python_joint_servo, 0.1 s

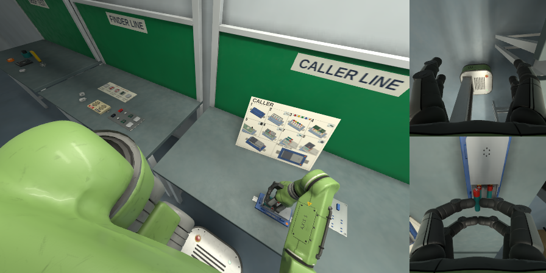R joints -5 -27 57 85 136 147 -48, 414 -108 69, 1 24 -97, -100 0 -1, 5, tips 18 -11 131, 18 10 131, -18 6 130, -18 -6 130. L joints 93 -21 78 53 56 -143 137, 61 597 95, 0 0 -100, 99 -11 0, 126, tips 18 74 147, 18 -74 147, -18 -74 147, -18 74 147. Torso joints 708. Base. Camera 95 41 749, 53 32 -78, 52 -85 0
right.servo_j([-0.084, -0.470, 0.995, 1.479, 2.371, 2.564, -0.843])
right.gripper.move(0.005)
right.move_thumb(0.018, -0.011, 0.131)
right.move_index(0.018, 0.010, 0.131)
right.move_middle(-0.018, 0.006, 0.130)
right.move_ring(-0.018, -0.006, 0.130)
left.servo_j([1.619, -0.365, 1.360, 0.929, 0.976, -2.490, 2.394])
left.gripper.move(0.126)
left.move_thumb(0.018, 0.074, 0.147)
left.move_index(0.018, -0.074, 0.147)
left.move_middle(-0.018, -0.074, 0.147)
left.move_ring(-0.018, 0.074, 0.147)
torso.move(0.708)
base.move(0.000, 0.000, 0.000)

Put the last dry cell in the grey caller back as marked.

right.servo_j([-0.105, -0.457, 0.939, 1.503, 2.415, 2.516, -0.789])
right.gripper.move(0.000)
right.move_thumb(0.018, -0.007, 0.129)
right.move_index(0.018, 0.004, 0.128)
right.move_middle(-0.018, 0.003, 0.128)
right.move_ring(-0.018, -0.003, 0.128)
